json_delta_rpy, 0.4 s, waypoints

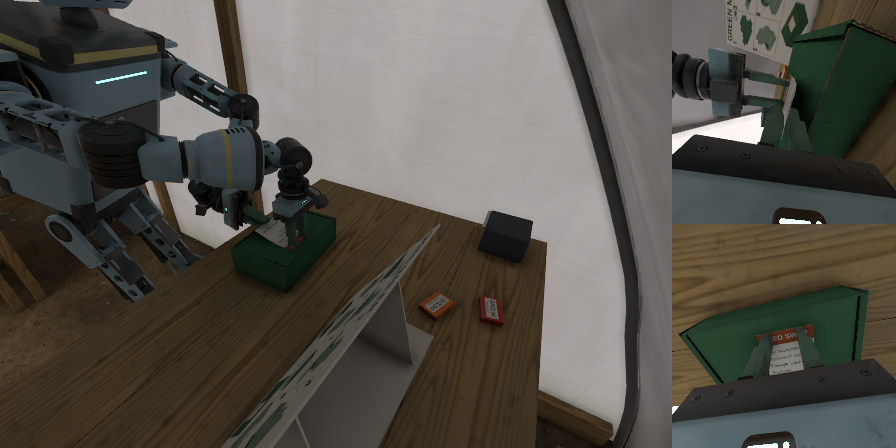R 626 -150 88, 0 0 -100, -30 -95 0, 35. L 529 -123 98, 93 -31 -18, -17 6 -98, 12. Base. Camera 826 -745 544, -14 82 -56, 98 18 1

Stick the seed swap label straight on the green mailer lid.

{"right": {"position": {"x": 0.1, "y": 0.0, "z": -4.0}, "rotation": {"roll": 0.0, "pitch": 0.2, "yaw": 0.0}}, "left": {"position": {"x": -14.7, "y": 5.1, "z": 4.6}, "rotation": {"roll": 0.1, "pitch": -0.1, "yaw": 0.0}}}
